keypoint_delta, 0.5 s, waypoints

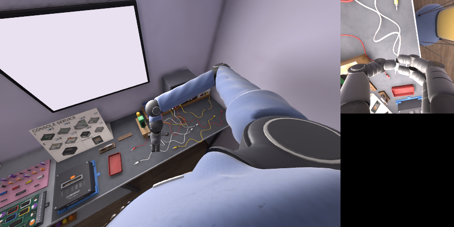R -110 795 331, -13 99 -4, 11 -3 -99, 3, tips 0 -14 159, 15 10 160, -15 12 161. Base. Head -29 52. Camera 927, 0 79 62, 100 0 0

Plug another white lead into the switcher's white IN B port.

R628480541504501492493499501t500511493i500493496m500489494 B500500500 E499500
